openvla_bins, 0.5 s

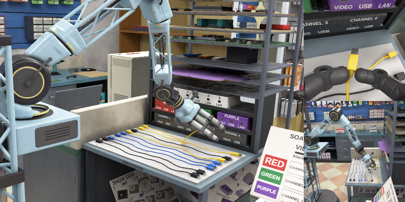R 227 126 1604, 64 64 42, 51 5 -86, 7, tips 0 -20 159, 30 94 176, 0 10 160, -30 104 172. Base. Camera 579, 3 -97 -23

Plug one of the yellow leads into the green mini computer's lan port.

109 104 179 141 83 129 0 128 132 126 128 128 128 128 122 122 128 129 127 128 128 128
